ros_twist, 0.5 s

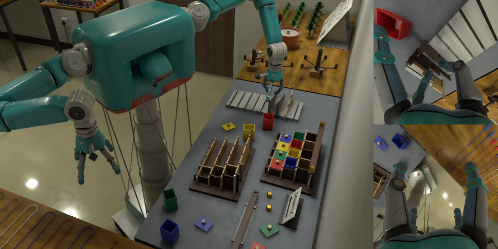R 328 -384 330, -1 -1 -100, -91 -41 1, 126, tips 0 -73 123, 72 0 123, 0 72 123, -72 0 123. L 264 542 125, 0 1 -100, -90 -43 0, 19, tips 0 16 123, 96 0 108, 0 -16 123, -92 0 112. Base. Camera 1079 -621 1045, -62 48 -62, 65 76 -5

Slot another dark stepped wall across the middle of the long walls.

right_twist: {linear: {x: 0.000, y: 0.000, z: 0.000}, angular: {x: 0.00, y: 0.00, z: 0.00}}
right_gripper: {position: 0.126}
right_thumb: {thumb_x: 0.000, thumb_y: 0.000, thumb_z: 0.000}
right_index: {index_x: 0.000, index_y: 0.000, index_z: 0.000}
right_middle: {middle_x: 0.000, middle_y: 0.000, middle_z: 0.000}
right_ring: {ring_x: 0.000, ring_y: 0.000, ring_z: 0.000}
left_twist: {linear: {x: -0.001, y: 0.002, z: -0.005}, angular: {x: 0.00, y: 0.01, z: -0.01}}
left_gripper: {position: 0.018}
left_thumb: {thumb_x: 0.000, thumb_y: 0.000, thumb_z: 0.000}
left_index: {index_x: 0.000, index_y: 0.000, index_z: 0.000}
left_middle: {middle_x: 0.000, middle_y: 0.000, middle_z: 0.000}
left_ring: {ring_x: 0.000, ring_y: 0.000, ring_z: 0.000}
cmd_vel: {linear: {x: 0.000, y: 0.000}, angular: {z: 0.000}}
